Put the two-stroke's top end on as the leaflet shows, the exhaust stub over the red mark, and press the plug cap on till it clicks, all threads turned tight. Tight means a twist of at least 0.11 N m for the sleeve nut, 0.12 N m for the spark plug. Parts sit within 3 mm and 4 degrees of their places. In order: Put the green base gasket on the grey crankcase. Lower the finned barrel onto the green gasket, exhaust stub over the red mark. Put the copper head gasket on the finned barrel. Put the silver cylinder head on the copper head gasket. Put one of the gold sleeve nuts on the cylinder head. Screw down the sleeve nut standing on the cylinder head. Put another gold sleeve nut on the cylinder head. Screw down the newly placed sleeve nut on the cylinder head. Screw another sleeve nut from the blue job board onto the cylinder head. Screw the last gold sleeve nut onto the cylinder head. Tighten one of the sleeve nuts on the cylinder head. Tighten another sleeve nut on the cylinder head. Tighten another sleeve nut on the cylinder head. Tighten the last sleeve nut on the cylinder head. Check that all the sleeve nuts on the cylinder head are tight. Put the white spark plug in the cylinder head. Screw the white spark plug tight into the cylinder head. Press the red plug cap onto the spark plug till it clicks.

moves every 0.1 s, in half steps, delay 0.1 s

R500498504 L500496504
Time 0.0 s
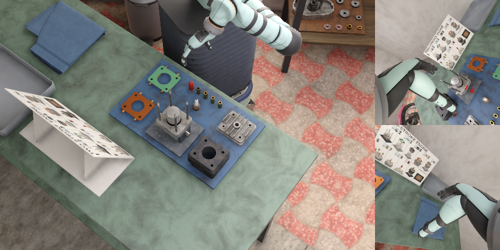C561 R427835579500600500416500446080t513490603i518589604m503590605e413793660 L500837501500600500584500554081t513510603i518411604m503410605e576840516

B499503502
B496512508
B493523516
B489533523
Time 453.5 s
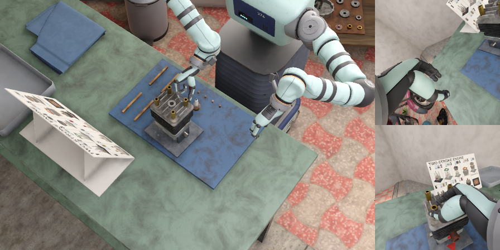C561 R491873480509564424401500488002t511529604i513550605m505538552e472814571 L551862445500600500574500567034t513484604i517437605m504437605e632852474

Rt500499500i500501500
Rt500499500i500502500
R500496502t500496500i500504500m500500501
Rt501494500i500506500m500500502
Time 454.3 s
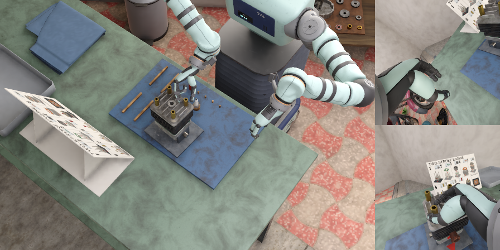C561 R491873480509564424401500488014t512521604i513558606m505538557e472814571 L550862445500600500574500567034t513484604i517437605m504437605e632852474

Rm500500502
Rm500500502
Ri499499500
hold
R500486504m500500501
R498470504
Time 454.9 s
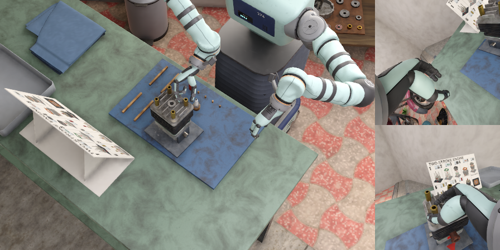C561 R491872480509564424401500488014t512521604i512558606m505538561e472814572 L550862445500600500574500567034t513484604i517437605m504437605e632852474

R490462496500492500500
R482462488500482500500m500499501
R472474478500474500500
R466490470500468500500
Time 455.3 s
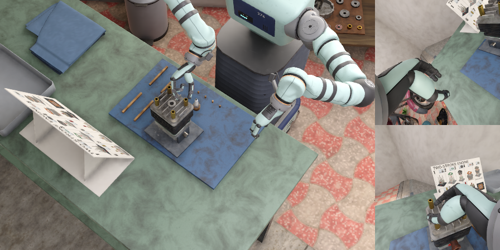C561 R488865478516565425402500479014t512521604i512557606m505537562e470813575 L551862445500600500574500567034t513484604i517437605m504437605e632852474

R466498468498466500500
R466498470498464500500
R470504474498464500500
R478512482498466500500
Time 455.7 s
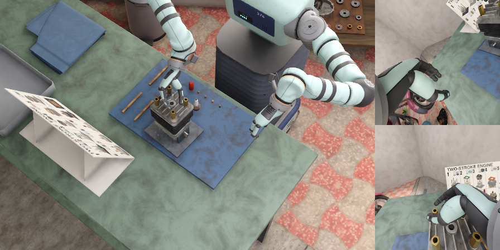C561 R481866470537565433413500451013t512521604i512557606m506536562e459822579 L550862445500600500574500567034t513484604i517437605m504437605e632852474

R486518490498472500500
R494522498498478500500
R498524502500486500500
R500522504
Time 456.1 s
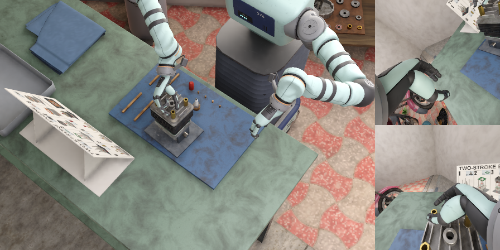C561 R479871468548565440422500437013t512521604i512557606m506536562e456828579 L550862445500600500574500567034t513484604i517437605m504437605e632852474

R502512504
hold
R500498504
R500498504
Ri500497500
Rt500504501i500493500
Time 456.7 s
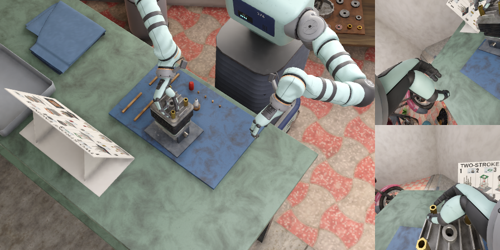C561 R479873468548565441422500437013t512521604i512557606m506536562e455829579 L550862445500600500574500567034t513484604i517437605m504437605e632852474

Ri501493500
Rt500504500i501493499
Rt500506500i501493500
Rt500506500i500499500
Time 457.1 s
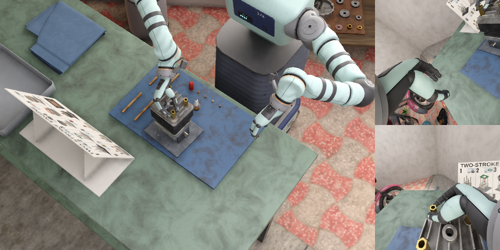C561 R479873468548565441422500437006t512525605i513550606m506536562e455829579 L550862445500600500574500567034t513484604i517437605m504437605e632852474

R502496504t500503500
Rt501510496i502488495
R502498502t503521491i505475489m500500497
Rt504530485i507467481
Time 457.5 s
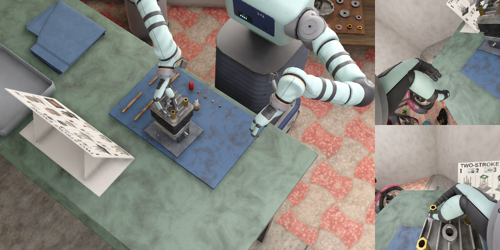C561 R480873468548565441422500437002t512528604i513550606m505536562e455829579 L550862445500600500574500567034t513484604i517437605m504437605e632852474

hold
Ri507469482m500500497
hold
Rm500500497
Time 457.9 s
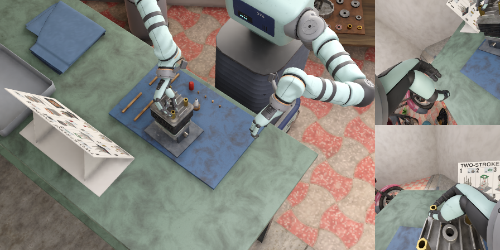C561 R480873468548565441422500437001t512528604i513548605m506537559e455829579 L550862445500600500574500567034t513484604i517437605m504437605e632852474

hold
Rm500500497
hold
hold
Rm500501498
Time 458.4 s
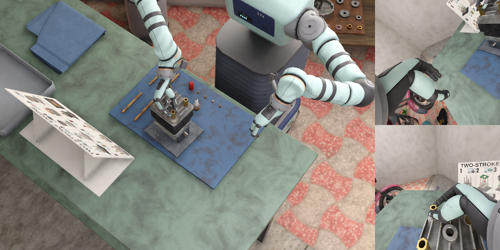C561 R480873468548565441422500437001t512529604i513548606m506537554e455829579 L550862445500600500574500567034t513484604i517437605m504437605e632852474

hold
hold
hold
hold
R504496502
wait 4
R504498504500512500500
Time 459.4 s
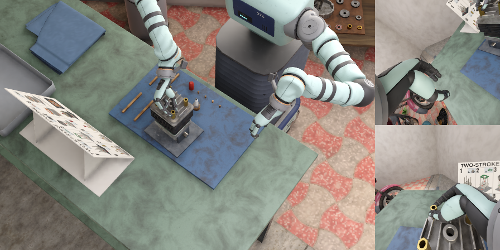C561 R480873468548565441422500437002t512529604i513548606m506538553e455829579 L550862445500600500574500567034t513484604i517437605m504437605e632852474

R506498504500524500500
R506498504498528500500
R504498504498528500500
R504498504500528500500
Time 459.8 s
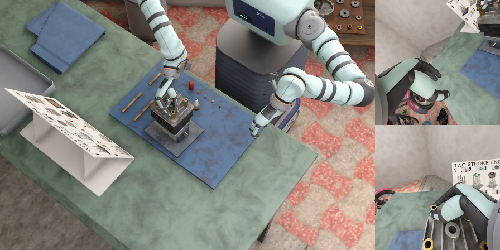C561 R480873468539564434414500449001t511529604i513549606m506538553e457828577 L550862446500600500574500567034t513484604i517437605m504437605e632852474

R504498504500530500500t508527487
R504498504500530500500
R504498504500526500500e534484472
R502498504500516502500
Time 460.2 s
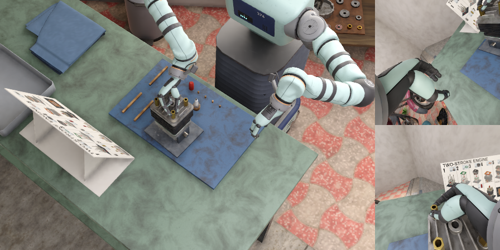C561 R480873468523564427404500471001t510530603i513549606m506538553e464824572 L550862445500600500574500567034t513484604i517437605m504437605e632852474

hold
hold
hold
hold
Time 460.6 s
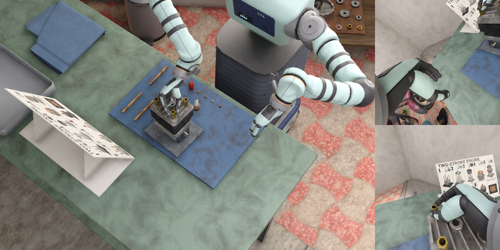C561 R480873469519564426403500475001t510530603i513549606m506538553e465823571 L550862445500600500574500567034t513484604i517437605m504437605e632852474

R502498502500512500500
R502498504500520500500
hold
hold
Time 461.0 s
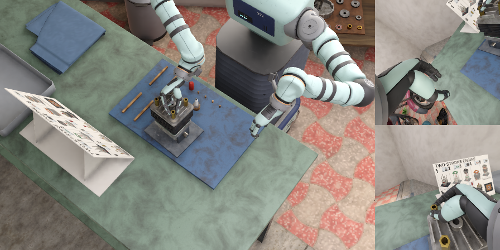C561 R480873468513564425401500483001t510530603i513550606m506538553e468822569 L551862445500600500574500567034t513484604i517437605m504437605e632852474

R500498504500502500500
hold
Rt509527487
hold
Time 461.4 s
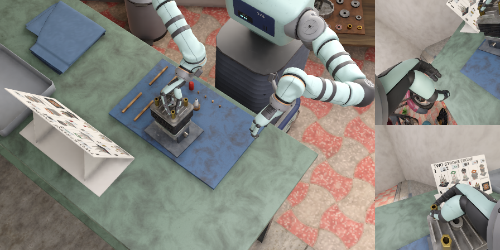C561 R480873469512564425401500484001t510530603i513549606m506538553e468822569 L550862445500600500574500567034t513484604i517437605m504437605e632852474

hold
hold
Rt506519492i504476489
R500496502t502506499i501493498
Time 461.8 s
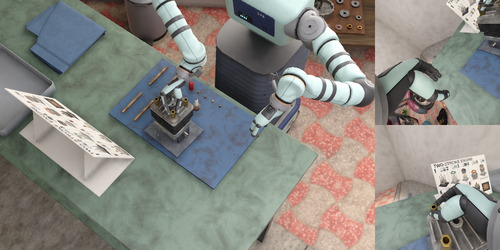C561 R480873469512564425401500484001t511530604i513549606m506538553e468822569 L550862445500600500574500567034t513484604i517437605m504437605e632852474

Rt500499500i500501500
Rt500499500i499501500
Rt500498500i499501500
Rt501498500i500501500
